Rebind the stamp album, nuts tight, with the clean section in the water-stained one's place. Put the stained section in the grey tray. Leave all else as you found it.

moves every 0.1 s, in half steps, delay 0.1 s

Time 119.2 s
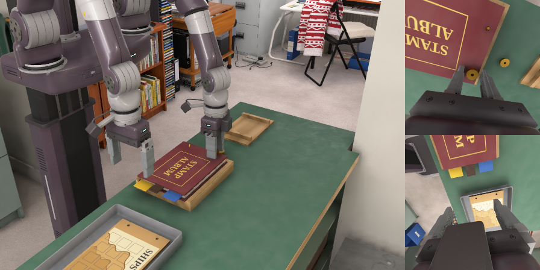C531 R460654465500600500583500444094e434537492 L513678519500600500536500593038e489563552

L498498501498380501500
L499498502498382501500
L499498502498382501500
L499498502498382501500
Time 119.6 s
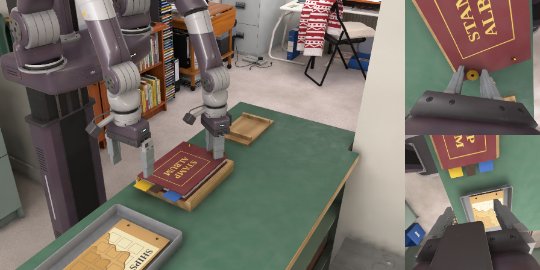C531 R460654465500600500583500444094e434537492 L512678519500600500450500586038e489563552

L499498502501382502500
L499498502501382502500
L501498502498382501500
L501498502498390501462
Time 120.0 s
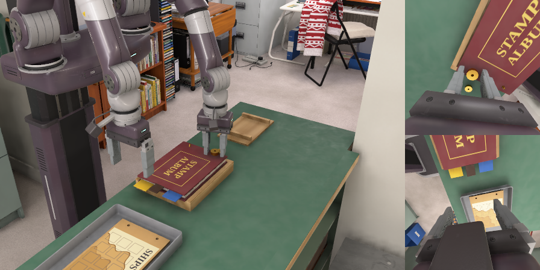C531 R460654465500600500583500444094e434537492 L512677519500600500404499527038e489563552

L499498502500430500500
hold
hold
hold
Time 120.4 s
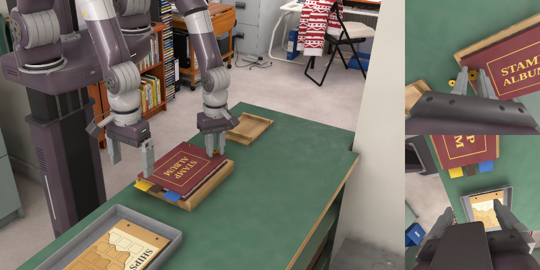C531 R460654465500600500583500444094e434537492 L512677519500600500407500464024e489563552

hold
L499498502500550500500
L499498502499598498500
L499498502499616498500
L499498502499618498500
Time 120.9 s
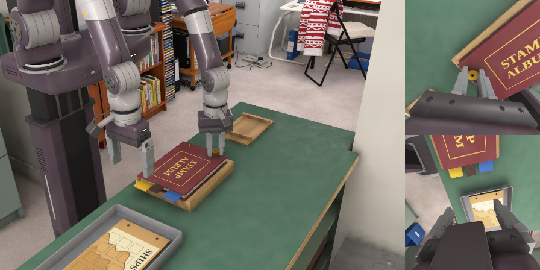C531 R460654465500600500583500444094e434537492 L512677519500600500400500499023e489563552

L499498502501620498500
L499498502501620498500
L501498502499620498500
L501498502500618500500
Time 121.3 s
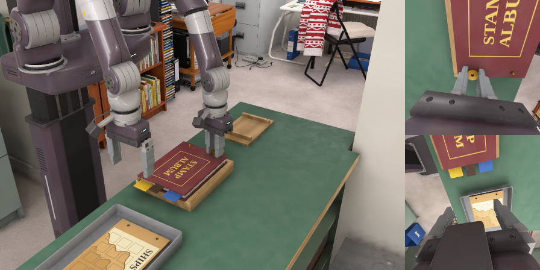C531 R460654465500600500583500444094e434537492 L512677519500600500436500577023e489563552

L501498502499618498500
L501498502499620498500
L501498502499620498500
L501498502501620498500
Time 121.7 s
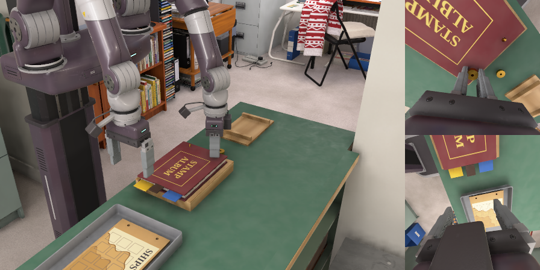C531 R460654465500600500583500444094e434537492 L512678519499600500519500598023e489563552

L501498502501618498500
L499498502499618498500
L499498502499620498500
L499498502501620498500
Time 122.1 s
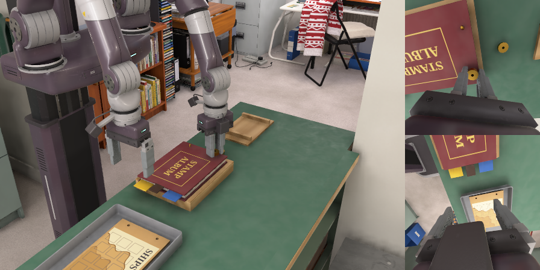C531 R460654465500600500583500444094e435537492 L512678519499600500588501547023e489563552

L499498502501618498500
L499498502499618498500
L499498502499620498500
L499498502499620498500
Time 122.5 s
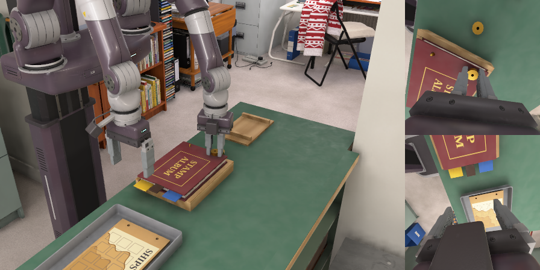C531 R460654465500600500583500444094e435537492 L512678519499600500596501472023e489563552

L499498502499620498500
L499498502499618498500
L499498502499618498500
L499498502499616498500
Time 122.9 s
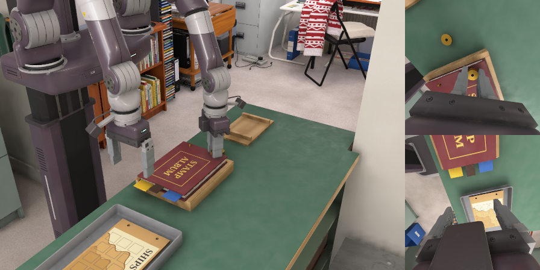C531 R460654465500600500583500444094e434537492 L512678519499600500538501408023e489563552

L499498502499604498500
L499498502499586498500
L499498502499562498500
L499498502499540498515
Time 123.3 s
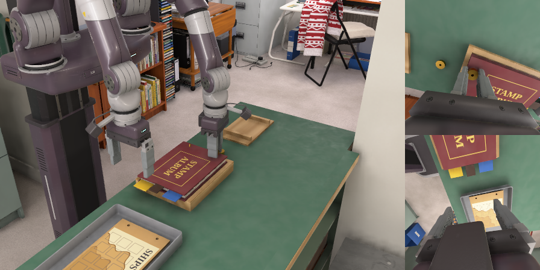C531 R460654465500600500583500444094e434537492 L512678519500600500460500408023e489563552

L499498502500520500500
hold
hold
L501498502499492498500
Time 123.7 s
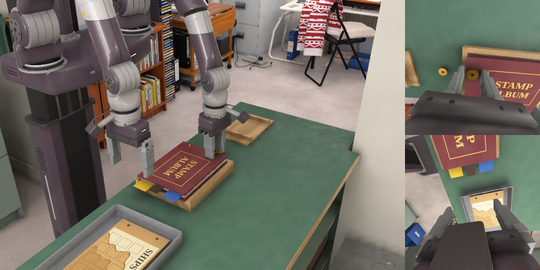C531 R460654465500600500583500444094e434537492 L512678519500600500437500422038e489563552

L501498502498450501500
L499498502498406501500
L499498502500384500500
L499498502500382500500
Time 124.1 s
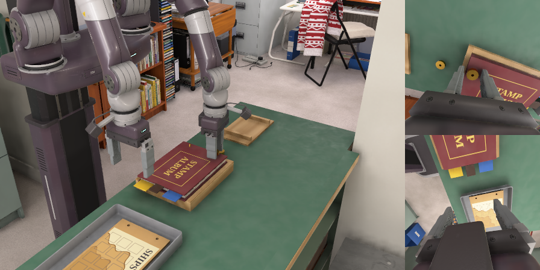C531 R460654465500600500583500444094e434537492 L512678519500600500469500405038e489563552

L499500502498380501500
L501500502498380501500
L501498502501380502500
L499498502501380502500
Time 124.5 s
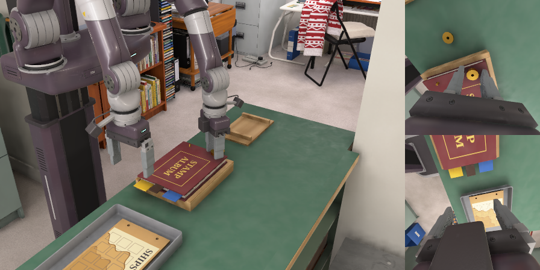C531 R460654465500600500583500444094e434537492 L512678519500600500554500416038e489563552

L499498502498380501500
L499498502498382501500
L499498502498380501500
L499498502501380502500
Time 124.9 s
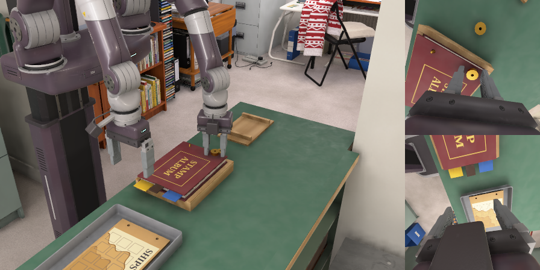C531 R460654465500600500583500444094e434537492 L513678519500600500598500479038e489563552

L499498502501380502500
L501498502498380501500
L498498501498382501500
L499498502498390501462
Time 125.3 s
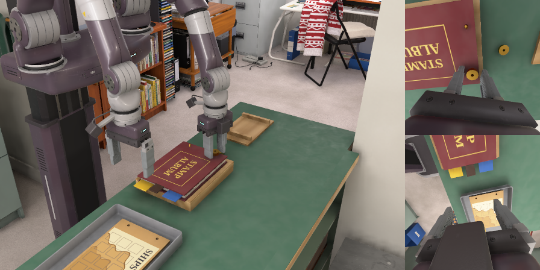C531 R460654465500600500583500444094e434537492 L512678519500600500578500563038e489563552

L499498502500430500500
L499498502500474500500
hold
hold
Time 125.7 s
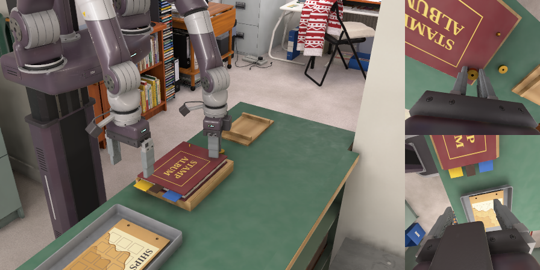C531 R460654465500600500583500444094e434537492 L512678519500600500524500597025e489563552

hold
L499498502500550500500
L499498502500598500500
L499498502500614500500
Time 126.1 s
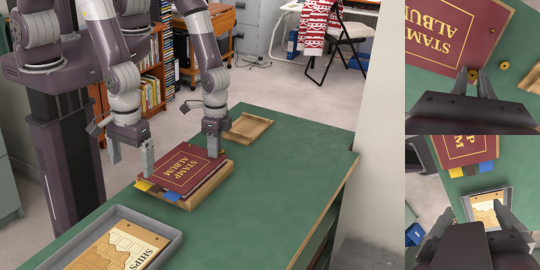C531 R460654465500600500583500444094e434537492 L512678519500600500547500588025e489563552

L499498502500616500500
L499498502501618498500
L499498502501618498500
L499498502501616498500
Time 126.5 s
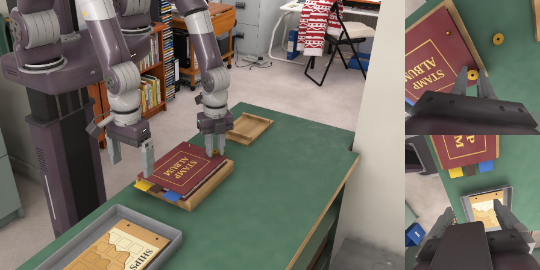C531 R460654465500600500583500444094e434537492 L512678519500600500595500532025e489563552

L499498502501616498500
L501498502501618498500
L501498502499618498500
L501498502499618498500
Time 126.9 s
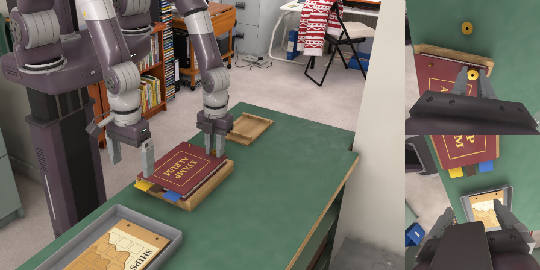C531 R460654465500600500583500444094e434537492 L512678519500600500579500439025e489563552

L501498502499618498500
L499498502499616498500
L499498502500616500500
L499498502502618499500
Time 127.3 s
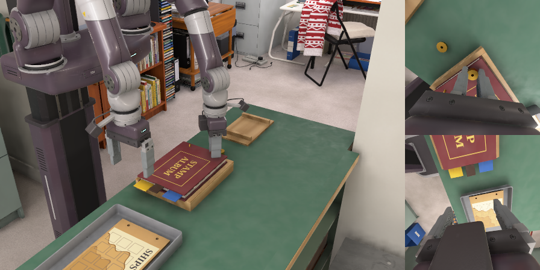C531 R460654465500600500583500444094e434537492 L512678519500600500515500401023e489563552

L499498502499610498500
L499498502499572498500
hold
L501498502500506500500
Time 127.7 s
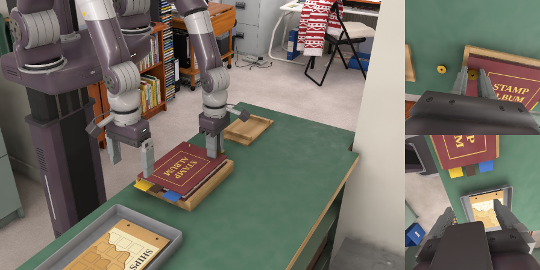C531 R460654465500600500583500444094e434537492 L512678519500600500445500417025e489563552

hold
hold
L501498502500500500519
hold
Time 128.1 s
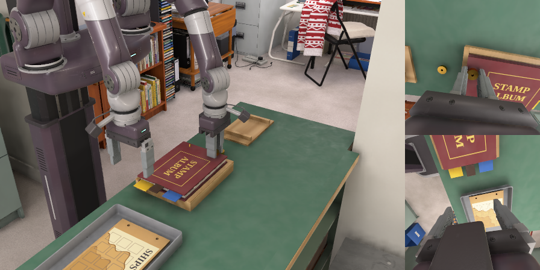C531 R460654465500600500583500444094e434537492 L512678519500600500444500417025e489563552

hold
hold
L499496502500496500500
L499484502498472501500
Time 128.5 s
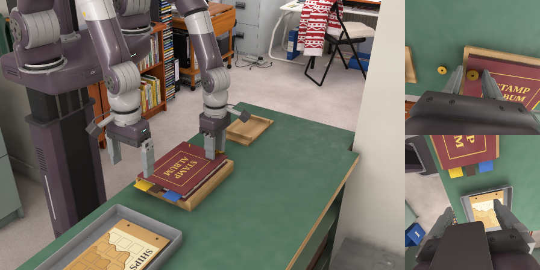C531 R460654465500600500583500444094e435537492 L513678519500600500444500417044e489563552

L499472504498444501500
L500468515500416500500
L504472526500396500500
L508484541500390500500
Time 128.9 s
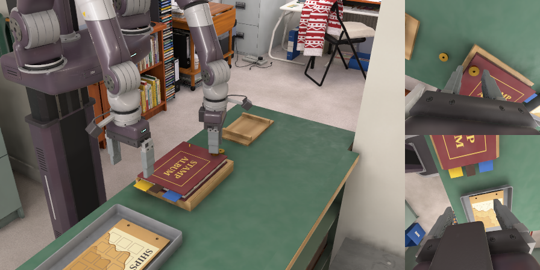C531 R460654465500600500583500444094e434537492 L513673520500600500479500402044e489559553

L512494553501388502500
L513498557501388502500
L513500557500388500500
L512500553500388500500
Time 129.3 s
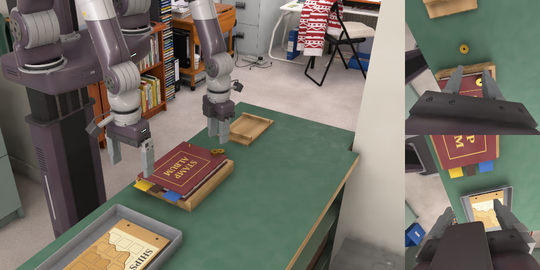C531 R460654465500600500583500444094e435537492 L515671530500600500558500419044e491555558

L509504550500388500504
L507516538500390500500
L504530526501394502500
L502534512500410500500
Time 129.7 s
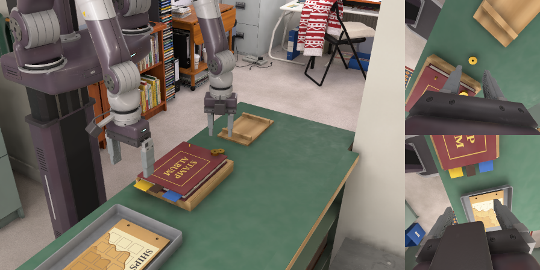C531 R460654465500600500583500444094e435537492 L518674541500600500600500498048e494554563

L501530504500432500500
L499516502500464500500
L498504501498488501503
hold
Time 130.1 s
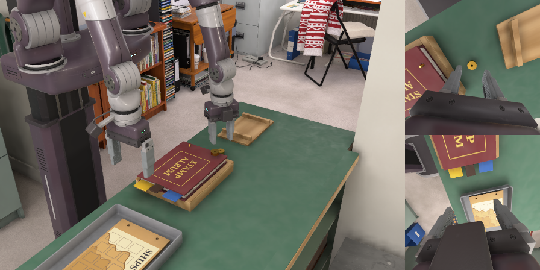C531 R460654465500600500583500444094e435537492 L518679541500600500592500539048e496559562

L499498502
hold
hold
hold
L496516501499500498494
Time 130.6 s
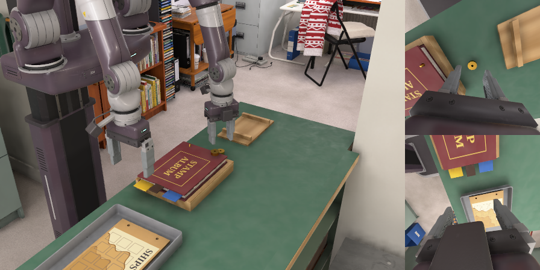C531 R460654465500600500583500444094e435537492 L518679541499600500592501539051e496559563

L496534501499500498491
L497540503
L499536502500500500500
L499532502
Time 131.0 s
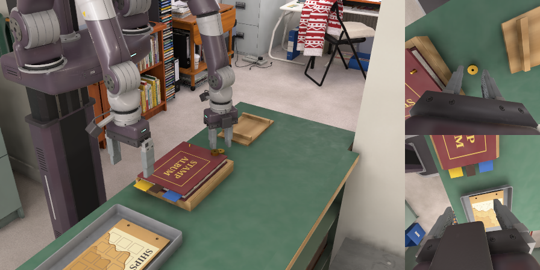C531 R460654465500600500583500444094e434537492 L517686541500600500592500539042e497564561

L498528501
L499516502
hold
L499498502
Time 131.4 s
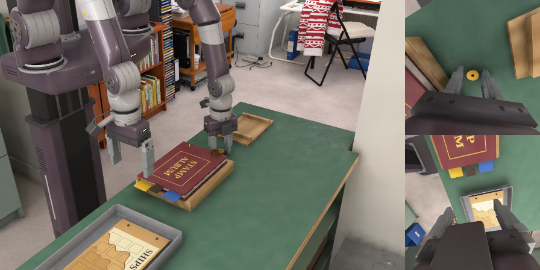C531 R460654465500600500583500444094e434537492 L518691541500600500592500539042e498570560

L498498501500500500460
L498498501500500500460
L499498502500500500466
hold
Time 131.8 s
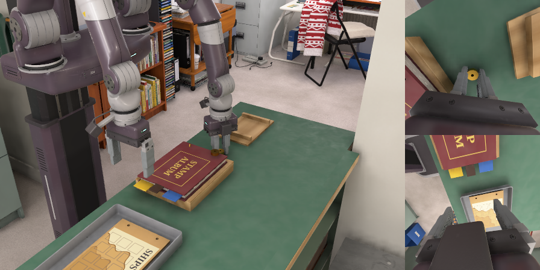C531 R460654465500600500583500444094e434537492 L517691541500600500592500539024e498570560

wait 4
L498482501500472500500
L498464501500442500500
L498446501500416500500
L499438502498400501500
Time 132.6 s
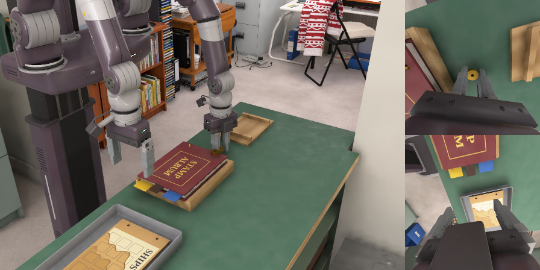C531 R460654465500600500583500444094e434537492 L517688541500600500582500557024e497566561

L494438500499392502500
L487444498499390502500
L476458490501390502500
L466472485501390502500
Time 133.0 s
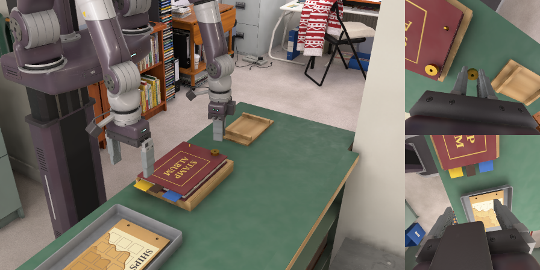C531 R460654465500600500583500444094e435537492 L516675541500600500518500598024e494555563

L452486481498388501500
L441494478498388501500
L439496477498390501500
L439498477499390502500
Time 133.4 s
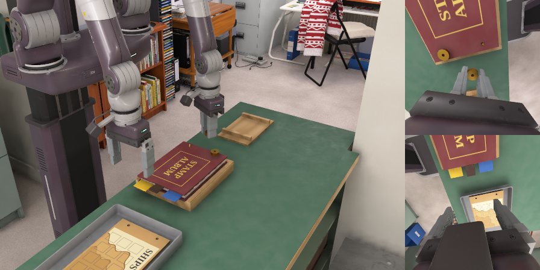C531 R460654465500600500583500444094e435537492 L508672537500600500448500585024e488551560

L447500478499396502500
L458502486499402502500
L472510492498406501500
L484518496500412500500
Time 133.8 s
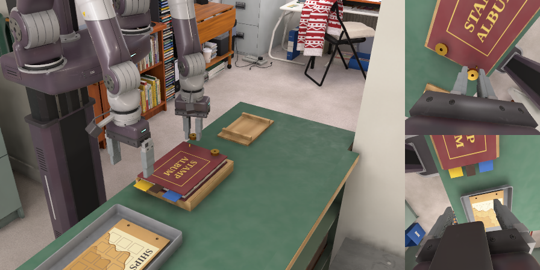C531 R460654465500600500583500444094e435537492 L495672532500600500401500515024e481550556

L493514498500444500500
hold
hold
hold
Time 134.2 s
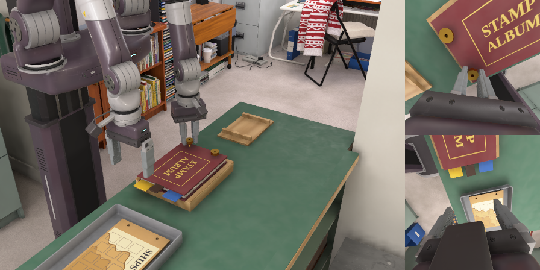C531 R460654465500600500583500444094e435537492 L493675531500600500404500472024e480553554

L500502506
L500504508
L500506508
L499508504
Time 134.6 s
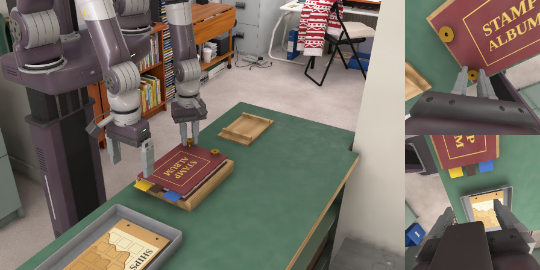C531 R460654465500600500583500444094e435537492 L494675532500600500404500473024e480553554

L499508502
L499506502
hold
hold
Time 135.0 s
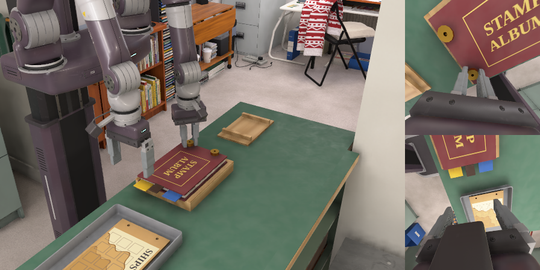C531 R460654465500600500583500444094e435537492 L494677532500600500404500473023e481555554

L499500502500548500500
L499500502500598500500
L499500502500618500500
L499500502500618500500
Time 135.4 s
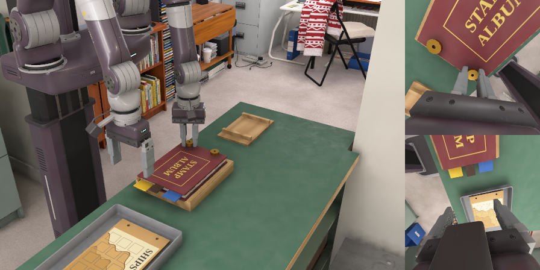C531 R460654465500600500583500444094e435537492 L494677532500600500400500508023e481555554

L499500502500618500500
L499500502502620499500
L499500502501620498500
L499500502499620498500
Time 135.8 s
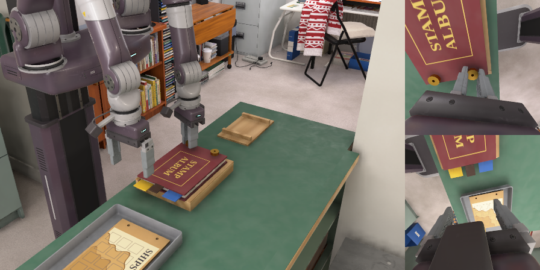C531 R460654465500600500583500444094e435537492 L494677532500600501453499588023e481555554

L499500502500618500500
L499500502500618500500
L499500502500620500500
L499500504501618498500
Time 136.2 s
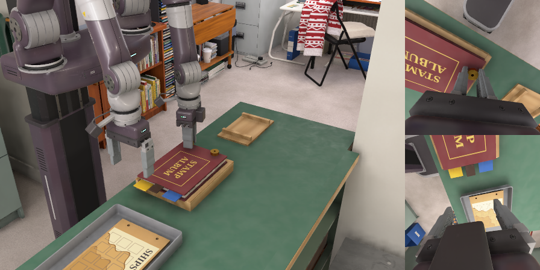C531 R460654465500600500583500444094e435537492 L494677532500600500539500592023e481555554

L499500504501618498500
L499500504502620499500
L499500504502620499500
L499500504501618498500
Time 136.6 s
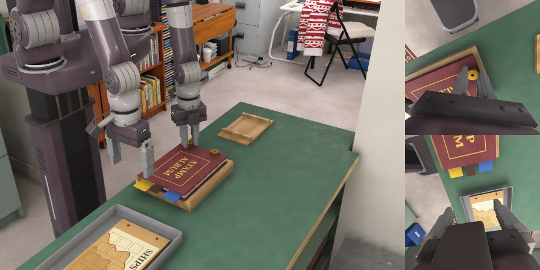C531 R460654465500600500583500444094e435537492 L494677532500600500596500528023e481555554

L499500504501620498500
L499500504501620498500
L501500504501620498500
L501500504501620498500
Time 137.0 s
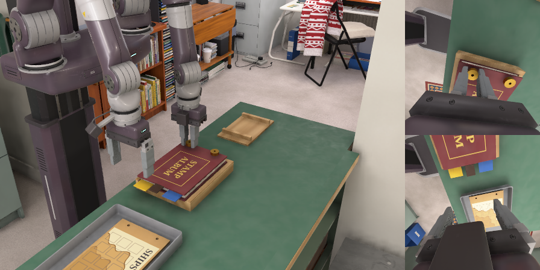C531 R460654465500600500583500444094e435537492 L494677532500600500582500443023e481555553

L501500504501618498500
L501500504499618498500
L501500502499620498500
L501500502499618498500
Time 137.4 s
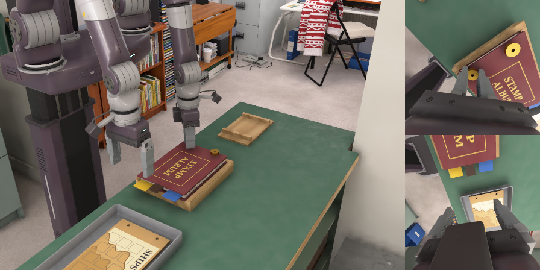C531 R460654465500600500583500444094e435537492 L494677532500600500508500400023e481555553

L501500502499604498500
L501500502499586498500
L501500502499564498500
L501500502499542498515
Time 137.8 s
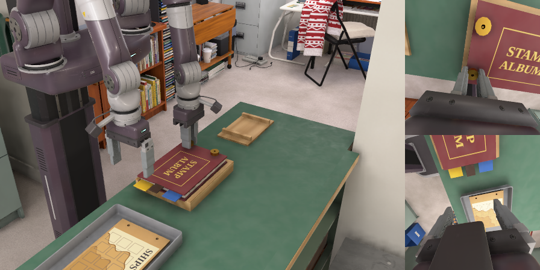C531 R460654465500600500583500444094e435537492 L494677532500600500445500416023e481555553

L501500502500520500500
L501500502500506500500
hold
L499498502499492498500
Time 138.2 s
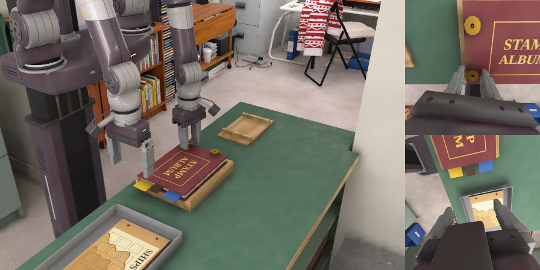C531 R460654465500600500583500444094e435537492 L494678532499600500430500429038e481555553

L499498502500450500500
L499498502500406500500
L501498502498386501500
L499498502498382501500
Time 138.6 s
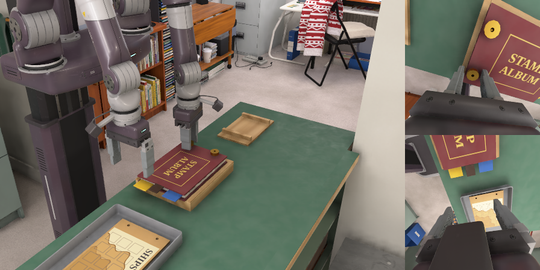C531 R460654465500600500583500444094e435537492 L494677532500600500460500409038e481555553

L499498502500380500500
L499496502500382500500
L501496502498382501500
L501498502498380501500
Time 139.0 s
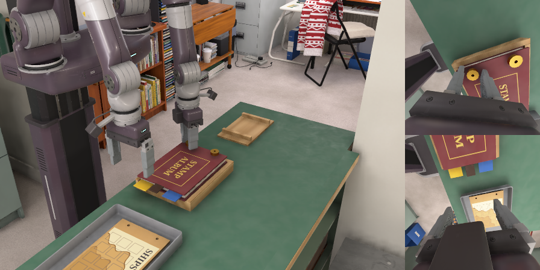C531 R460654465500600500583500444094e435537492 L494677532501600500554500416038e481555553

L501500502501382502500
L499500502501382502500
L498498501498382501500
L498498501498382501500
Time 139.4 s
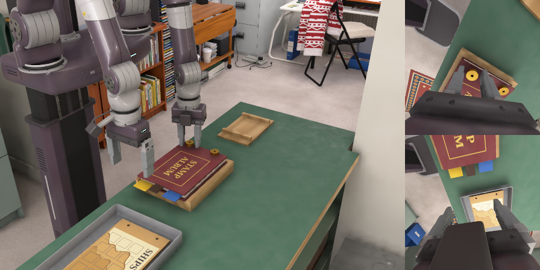C531 R460654465500600500583500444094e435537492 L494677532500600500599500489038e481555553

L499498502500380500500
L499498504500382500500
L499498502498382501500
L501498502498380501500
